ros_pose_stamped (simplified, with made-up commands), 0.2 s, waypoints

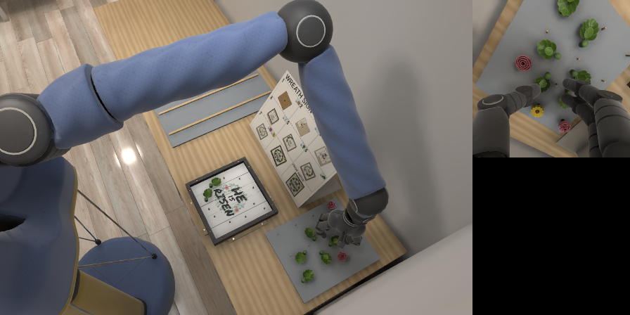R -35 -959 69, 3 5 -100, 56 83 5, 37, tips 0 -30 176, 15 29 178, -15 29 178. Base. Camera -342 -615 1187, 50 -3 -87, -9 -100 -2
pose: {position: {x: -0.0352, y: -0.9592, z: 0.0692}, orientation: {x: 0.291, y: 0.956, z: 0.025, w: 0.005}}
gripper: {position: 0.0370}
thumb: {thumb_x: 0.0000, thumb_y: -0.0305, thumb_z: 0.1765}
index: {index_x: 0.0152, index_y: 0.0290, index_z: 0.1784}
middle: {middle_x: -0.0152, middle_y: 0.0290, middle_z: 0.1781}
base: {forward: 0.0000, left: 0.0000, turn_left: 0.000}

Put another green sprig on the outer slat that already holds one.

pose: {position: {x: -0.0432, y: -0.9776, z: 0.0650}, orientation: {x: 0.295, y: 0.955, z: 0.021, w: 0.006}}
gripper: {position: 0.0369}
thumb: {thumb_x: 0.0000, thumb_y: -0.0309, thumb_z: 0.1763}
index: {index_x: 0.0152, index_y: 0.0291, index_z: 0.1783}
middle: {middle_x: -0.0152, middle_y: 0.0286, middle_z: 0.1780}
